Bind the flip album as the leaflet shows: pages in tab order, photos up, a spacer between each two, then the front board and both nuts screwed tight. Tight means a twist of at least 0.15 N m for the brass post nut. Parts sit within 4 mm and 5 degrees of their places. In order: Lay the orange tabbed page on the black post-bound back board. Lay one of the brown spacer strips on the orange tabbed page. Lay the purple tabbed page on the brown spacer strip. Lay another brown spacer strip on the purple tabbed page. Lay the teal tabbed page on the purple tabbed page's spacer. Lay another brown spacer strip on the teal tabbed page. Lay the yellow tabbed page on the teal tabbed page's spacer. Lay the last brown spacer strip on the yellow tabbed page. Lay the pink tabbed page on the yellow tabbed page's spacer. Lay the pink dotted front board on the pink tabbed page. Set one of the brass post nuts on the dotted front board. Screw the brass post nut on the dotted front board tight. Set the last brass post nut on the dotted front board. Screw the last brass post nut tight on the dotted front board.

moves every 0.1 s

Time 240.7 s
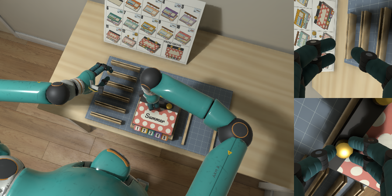C572 R500732321500600501531501405015t500483646i512515646m488516646e560668276 L459714341554564555480573434020t500519646i512482647m488482647e352678307

R501502499499506500500t500528486i500481492m500480492
R500502499500512500500t500528485
R501502499500522500500
R501503499499530500500t500527486i500481492
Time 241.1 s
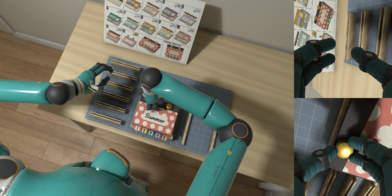C572 R500732321500600501506501400013t500484645i512514646m488515646e560668276 L459714340554564555480573434020t500519646i512482647m488482647e352678307

R501503498499534500500
R501502498500535500500
R501503498500535500500
R500503498500535500500
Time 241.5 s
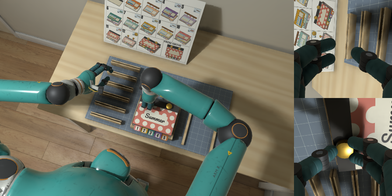C572 R500732321500600501456501410013t500484645i512514646m488515646e560669276 L459714340554564555480573434020t500519646i512482647m488482647e352678307

R500503498499535500500
R500503498499535500500
R500503499500535500500i500483493m500479491
R499503499500533500500
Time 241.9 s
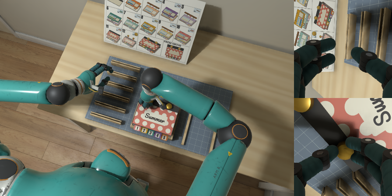C572 R501732320500600500418501443011t500486644i512511645m488518647e560671275 L459714340554564555480573434020t500519646i512482647m488482647e352678307

R498503500500525500500t500525487i500486493m500476489
R498503501500517500500
R498505501500512501500t500520490i500492496m500477491
R498505501500511501500
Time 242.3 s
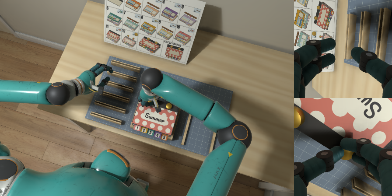C572 R501732320501600500406501465002t500493641i512505643m488520647e560671275 L459714340554564555480573434020t500519646i512482647m488482647e352678307

R498505501500512501500i500491495m500475490
R497505502500511501500
R497505502499507501500
hold
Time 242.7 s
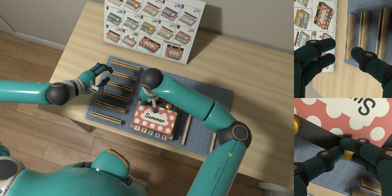C572 R501732320501600500403500477002t500493641i512504643m488520647e560671275 L459714340554564555480573434020t500519646i512482647m488482647e352678307

hold
R500500501500500500500
hold
Rt500517491i500491495m500473489
R499501501
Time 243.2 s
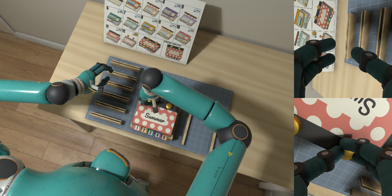C572 R501732320501600500403501477002t500493641i512504643m488520647e561671275 L459714341554564555480573434020t500519646i512482647m488482647e352678307

R500500500500500500500
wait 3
Rt500517491m500474490
R499502501t500508496i500496497m500487496
R498504502500501501500t500499500i500501500m500499500
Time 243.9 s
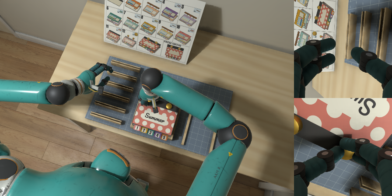C572 R501731320501600500403501477002t500493641i512504643m488521648e560671275 L459714340554564555480573434020t500519646i512482647m488482647e352677307

R497505502t500498500i500502500m500501500
Rt500497500i500503500m500502499
Rt500496501i500505501m500503500
Rt500488503i500517502m500508499
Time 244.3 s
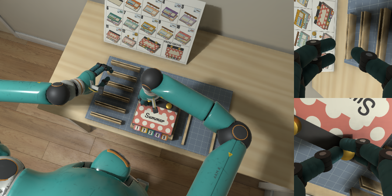C572 R501732320501600500403501477005t500492640i512504642m488524647e560671275 L459714340554564555480573434020t500519646i512482647m488482647e352678307

R498504502t500475505i500529504m500513500
Rt500470505i500534504m500508499
Rt500479503i500528503m500502500
Rt500496501i500507501
